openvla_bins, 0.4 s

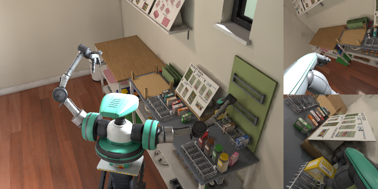R 610 122 2008, 25 73 64, -38 -54 75, 16, tips 15 26 124, 15 69 125, 7 45 63, -10 42 56, -22 42 51. L -330 -197 1902, 4 80 60, -23 59 -77, 96, tips 15 12 123, 21 -106 124, 4 -106 125, -13 -107 122, -28 -104 102. Base. Camera 1543, -4 -80 -60

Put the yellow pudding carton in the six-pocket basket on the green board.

137 151 149 127 127 127 3 128 128 128 128 128 128 128 128 128 128 128 128 128 128 128 128 128 128 128 128 128 255 128 128 128 128 128 128 128 128 128 128 128 128 128 128 128 128 128 128
